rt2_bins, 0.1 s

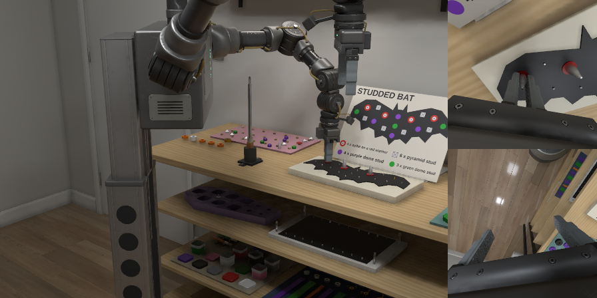R 476 -416 450, 0 0 -100, 0 100 0, 110. L 533 307 46, -1 0 -100, 18 -98 0, 13. Base. Camera 286 -1647 679, -6 95 -29, 100 6 -2

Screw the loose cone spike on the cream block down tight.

0 128 128 128 128 128 128 0 127 128 128 128 129 87 255 128 128 128
